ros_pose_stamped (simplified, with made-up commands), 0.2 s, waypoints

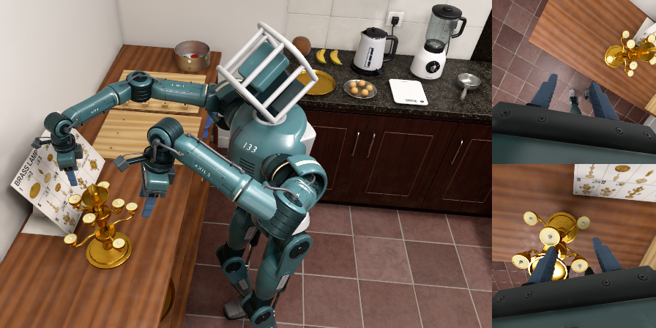R 603 -243 329, -1 0 -100, -22 -98 0, 61. L 469 192 578, 30 -6 -95, -21 -98 0, 55. Base. Camera 608 947 1407, -35 -64 -68, -90 44 4
right_pose: {position: {x: 0.6033, y: -0.2429, z: 0.3295}, orientation: {x: -0.994, y: 0.109, z: 0.006, w: 0.001}}
right_gripper: {position: 0.0610}
left_pose: {position: {x: 0.4686, y: 0.1919, z: 0.5779}, orientation: {x: 0.983, y: -0.104, z: 0.153, w: 0.014}}
left_gripper: {position: 0.0548}
base: {forward: 0.0000, left: 0.0000, turn_left: 0.000}

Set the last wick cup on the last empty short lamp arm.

right_pose: {position: {x: 0.5802, y: -0.2966, z: 0.3694}, orientation: {x: -0.994, y: 0.109, z: 0.002, w: 0.002}}
right_gripper: {position: 0.0799}
left_pose: {position: {x: 0.4685, y: 0.1915, z: 0.5781}, orientation: {x: 0.983, y: -0.104, z: 0.153, w: 0.014}}
base: {forward: -0.0001, left: -0.0002, turn_left: 0.000}
